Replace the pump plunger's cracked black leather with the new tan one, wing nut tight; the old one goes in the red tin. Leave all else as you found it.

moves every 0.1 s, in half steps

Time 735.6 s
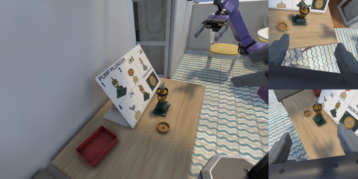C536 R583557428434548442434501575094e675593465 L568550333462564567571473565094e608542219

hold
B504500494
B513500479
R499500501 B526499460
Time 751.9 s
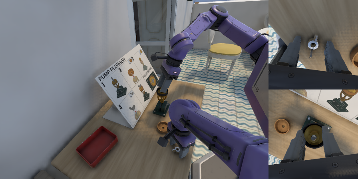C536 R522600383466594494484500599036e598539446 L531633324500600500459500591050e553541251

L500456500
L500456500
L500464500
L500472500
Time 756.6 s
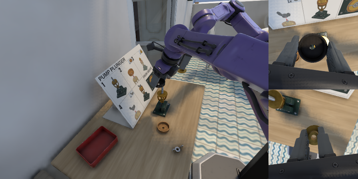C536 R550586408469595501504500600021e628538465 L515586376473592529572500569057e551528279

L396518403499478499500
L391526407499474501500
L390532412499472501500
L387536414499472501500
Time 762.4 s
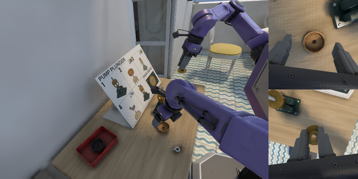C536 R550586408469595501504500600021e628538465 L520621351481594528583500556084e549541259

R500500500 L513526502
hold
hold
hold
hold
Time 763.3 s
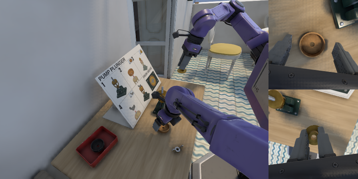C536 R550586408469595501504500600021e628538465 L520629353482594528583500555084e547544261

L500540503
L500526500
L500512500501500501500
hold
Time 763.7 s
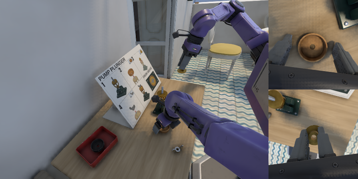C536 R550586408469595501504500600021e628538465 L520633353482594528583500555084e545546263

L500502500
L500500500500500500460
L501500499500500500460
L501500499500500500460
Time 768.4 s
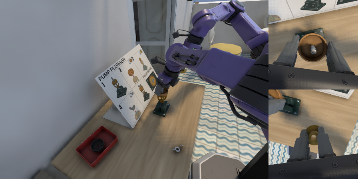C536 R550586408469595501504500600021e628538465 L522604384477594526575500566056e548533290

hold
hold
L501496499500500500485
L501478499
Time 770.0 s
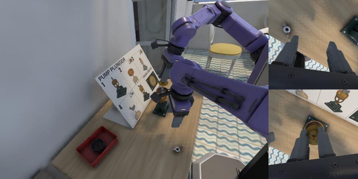C536 R522588383466594494484500599021e601535445 L528608339493599508493492599059e556532257

L518590394488432484500
L514584425489452488500
L509570455493470493500
R500500500 L503544480
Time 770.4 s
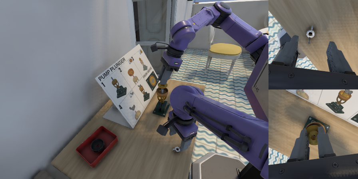C536 R522590383465594494483500599021e600536446 L530622325500600501462499592059e556538250

L502522493
L499506499499498501500
hold
hold
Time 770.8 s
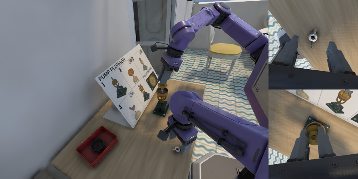C536 R522590383465594494483500599021e600536446 L531625324500600500459500591059e556538250

hold
R500500500 L500516500500506500486
R500504500 L501534499500510500500
R500508500 L501548499499510499500
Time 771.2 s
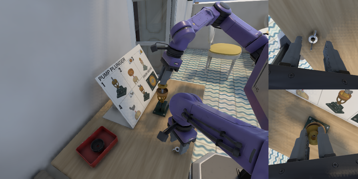C536 R522590383465594494483500599021e600536446 L531628324500600500462500593045e555539250

R500514500 L501550499
R500522500 L500540500
R501528501 L501528501
R503532500 L501514501
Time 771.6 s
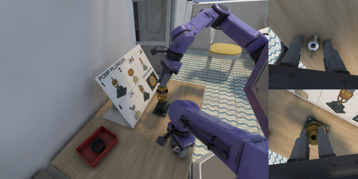C536 R522593383466594494483500599021e600537446 L531634324500600499464501593045e552541252

R501532499 L500506500501500501460
R501530499 L500502500501500501460
R500528500 L500500500500500500460
R500522500 L500500500500500500500
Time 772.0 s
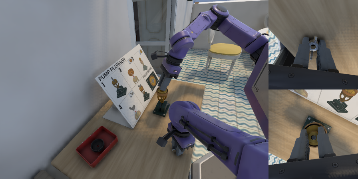C536 R522599383465594494483500599021e599539446 L531635324500600500464500593020e552542252

R501516501
hold
hold
hold
R500500500501500499517
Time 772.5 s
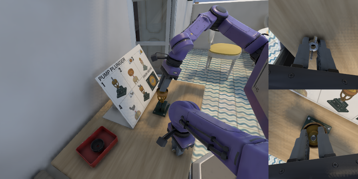C536 R522600383465594494484500599021e598539447 L531635324500600500464500593020e552542252

hold
hold
R500500500500500500500
L500496500
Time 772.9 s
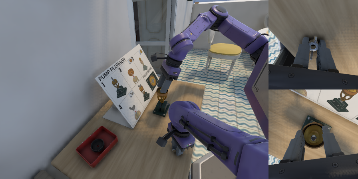C536 R522600383466594494483500599038e598539446 L531635324500600500464500593020e552542252

L501480501
R500496500500500500540 L500456506
R500478500500500500540 L497428525
R504456501500500500540 L493408548
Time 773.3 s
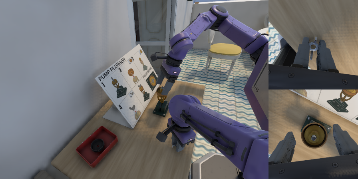C536 R522599383466594494483500599078e598539446 L530627326500600500464500593020e554540252

R518438513500504500516 L493400573
R538432530499508499500 L490400590
R565442554500516497500 L490406602
R591456571499520496500 L489410607
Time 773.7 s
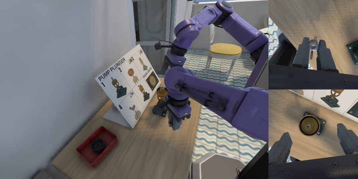C536 R528589388466594496489500599094e604535449 L528611340500600499464501593020e553533262

R606476584500526494500 L489416613
R614488590500528494500 L488420614
R616498591500530494500 L488424617
R616502591502528493500 L486430619
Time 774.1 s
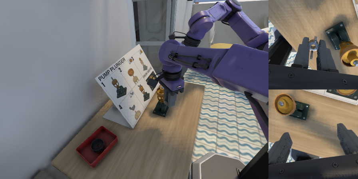C536 R547586403468595500504501600094e621535460 L526598359500600499464501593020e552528278

R614504590502526493500 L486438621
R609504584502522493500 L486448621
R592502570501518496500 L488470609
R570500552500512497500 L488494589
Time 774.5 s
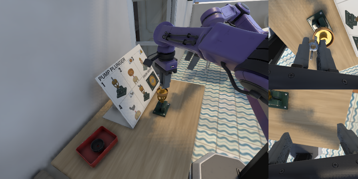C536 R563587416470595504516501599094e639542469 L524590378500600499464501593020e552528298

R543498531 L492518555
L492530527
L496526507
L497516500
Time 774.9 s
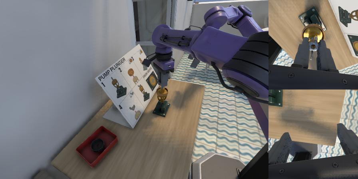C536 R567586418471596505518501598094e645546471 L523594383500600500464500593020e552531305

R500500500
hold
hold
hold
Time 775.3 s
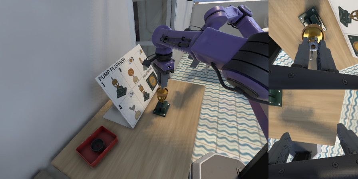C536 R567586419471596505518500598094e645546471 L524594383500600500464500593020e551531305

L500502497
L500504497
L501506499
L500508500
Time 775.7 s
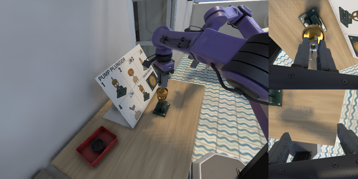C536 R567586419471596505518500598094e645546471 L524595383500600500464500593020e551531304

L500510500
L500512500
L500510500
L500508500500504500500
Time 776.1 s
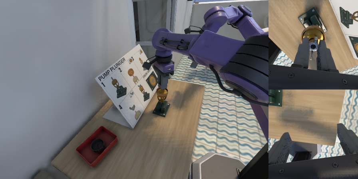C536 R567586419471596505518500598094e645546471 L524597383500600500464500593020e551532304

L500504500500526500500
L500502500500554500500
L500502500500594500500
L500502500500624500500e496504499
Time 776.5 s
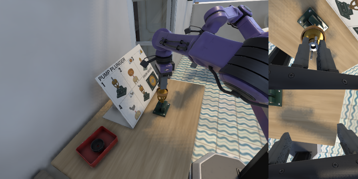C536 R567586419471596505518500598094e645546471 L524597383500600500487500599020e550532304

L500502500500646500500
L500502500500654500500
L500502500500658500500
L500502500500658500500
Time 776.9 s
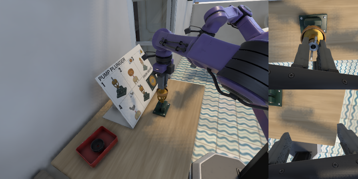C536 R567586419471596505518500598094e645546471 L524597383500600500573500568020e549533304

L500502500500658500500
L500502500500658500500
L500502500500658500500
L500502500500658500500
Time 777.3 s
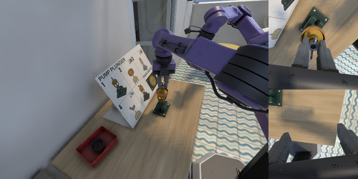C536 R567586419471596505518500598094e645546471 L524597383500600500599500486020e548535303

L500502500500650500500
L500502500500636500500e500500500
L500502500500596500500
hold
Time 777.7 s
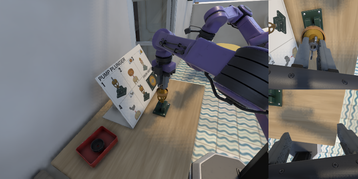C536 R567586418471596505518500598094e645546471 L524597383500600500569500428020e548535303

hold
hold
hold
L500502500500500500540
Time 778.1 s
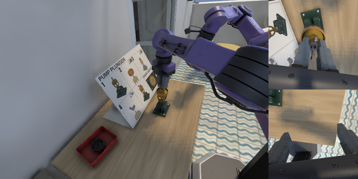C536 R567586419471596505518500598094e645546471 L524597383500600500563500422021e548535303

hold
hold
hold
hold
L511498500
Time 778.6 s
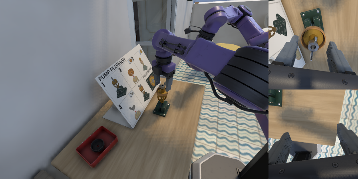C536 R567586419471596505518500598094e645546471 L524597383500600500563500422060e548535303

L525498500
L551496501500496500500
L568496501500490500500
L568498496500480500500
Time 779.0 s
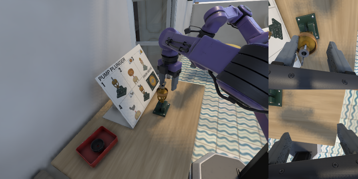C536 R567586419471596505518500598094e645546471 L532597384500600500565500424060e548534302

L554500487500472500500
L533500465499464499500
L514500445499458499500
L486500433499454499500
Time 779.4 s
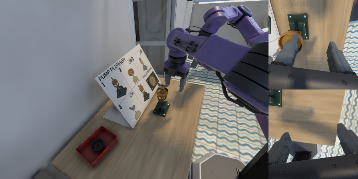C536 R567586419471596505518501598094e645546471 L537597378500600500579500439060e549532297

L460500436500452500500
L443500461500452500500
L438500496500452500500
L450502543500452500500
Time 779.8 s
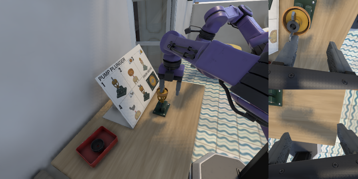C536 R567586418471596505518500598094e645546471 L529597372500600500593500463059e548532291

L467502579500452500500
L497502600500452500500
L524502602500452500500
L547502580501452501500
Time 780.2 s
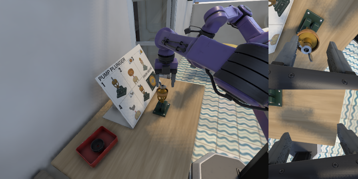C536 R567586418471596505518500598094e645546471 L528597388501600500599499490060e549535305

L561502549501454501500
L562500501501454501500
L556498463501454501500
L534498434500452500500
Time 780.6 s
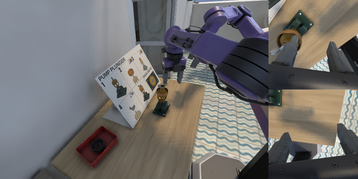C536 R567586419471596505518501598094e645546471 L537597388499600500599501516060e550533307

L508498425500452500500e497478428
L476500437499452499500e497488448
L450500465500452500500e496498476
L429502507499452499500e495512521
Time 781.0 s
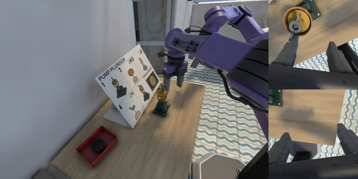C536 R567586418471596505518500598094e645546471 L534597379500600500591500542059e550531298

L421502545500452500500e499522559
L431502575500452500500
L450502590500454500500
L487502587500454500500
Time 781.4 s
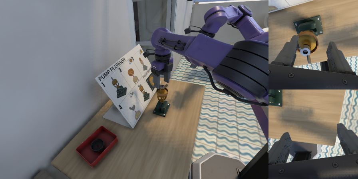C536 R567586418471596505518500598094e645546471 L523598391501600500576500565060e550535310

L521502568501454501500
L553500535501454501500
L569500500501452501500
L567498469501452501500
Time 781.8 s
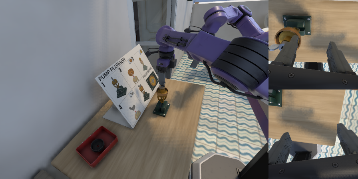C536 R567586419471596505518500598094e645546471 L530598396500600500556500583060e553536316

L552498447500452500500
L515500438500452500500
L476500443500452500500
L433500462500452500500
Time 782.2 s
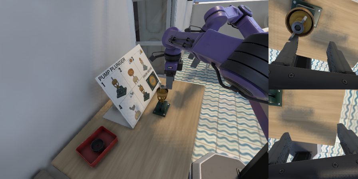C536 R567586419471596505518501598094e645546471 L533598387500600500531500595059e551532306

L407500484499452499500
L398500512499452499500
L407502536500454500500
L440502555500454500500
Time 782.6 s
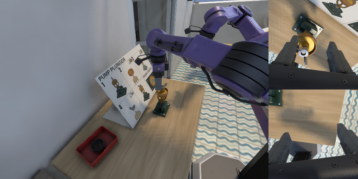C536 R567586418471596505518500598094e645546471 L517598389501600500504500600060e550536311

L480502563500454503500
L526500558500454503500
L557500542500452503500
L573500516501452501500e514470492
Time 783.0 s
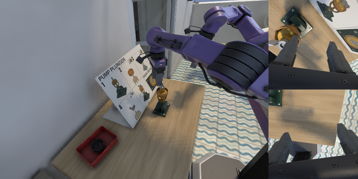C536 R567586419471596505518500598094e645546471 L520598397500600500478500597060e553539320

L571500487501452499500
L545498457500454500500
L510500435500454500500
L468500423500452500500
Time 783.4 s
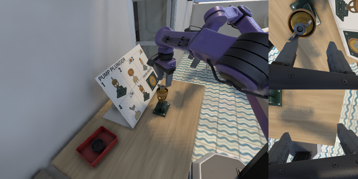C536 R567586419471596505518501598094e645546471 L527598391499600500453500588059e553533313

L435500424499450499500
L416500445499454499500
L414500469499460499500
L456502489500474500500
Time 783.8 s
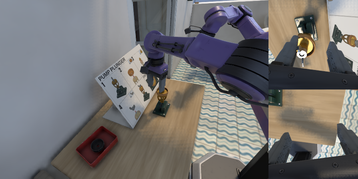C536 R567586418471596505518500598094e645546471 L514598383500600500432500573060e550534307

L504502499500486500500
L551500504
L571496504
L559498501
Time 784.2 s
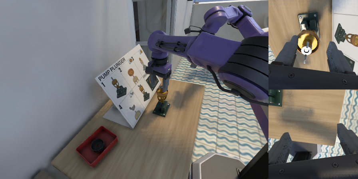C536 R567586418471596505518500598094e645546471 L521598383500600500429500571060e551532306

hold
hold
L501500501
hold
